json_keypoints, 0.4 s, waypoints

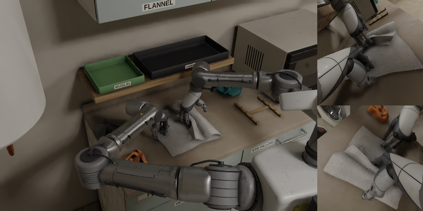R 677 90 43, 9 -42 -90, -18 89 -43, 82, tips 11 2 134, 25 100 135, 7 100 135, -11 100 132. L 626 280 19, 1 -1 -100, -58 82 -1, 27, tips 15 -29 135, 25 -73 137, 7 -72 136, -11 -69 131. Base. Camera -419 521 996, 78 -18 -61, -23 -97 -1
{"right": {"points": [666.7, 140.0, 151.9, 686.7, 44.8, 65.1, 668.3, 135.0, 21.7], "thumb": [10.6, 2.0, 133.9], "index": [25.3, 99.9, 135.2], "middle": [6.6, 100.2, 135.4], "ring": [-11.2, 100.4, 131.6]}, "left": {"points": [625.3, 281.1, 139.0, 612.5, 299.2, 18.7, 639.8, 260.6, 19.3], "thumb": [14.9, -28.5, 135.0], "index": [25.3, -72.7, 136.7], "middle": [6.8, -71.5, 136.1], "ring": [-11.4, -69.3, 131.3]}, "base": [0.0, 0.0, 0.000]}

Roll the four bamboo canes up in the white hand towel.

{"right": {"points": [667.0, 140.2, 151.5, 686.9, 44.9, 64.8, 668.6, 134.9, 21.3], "thumb": [10.9, 1.9, 134.0], "index": [25.3, 99.6, 135.2], "middle": [6.1, 100.1, 135.5], "ring": [-11.3, 100.0, 131.6]}, "left": {"points": [621.4, 300.2, 135.6, 610.5, 315.4, 15.5, 632.5, 284.4, 15.6], "thumb": [15.9, -32.2, 134.5], "index": [24.2, -67.5, 134.7], "middle": [5.7, -66.4, 135.2], "ring": [-11.4, -69.3, 131.4]}}
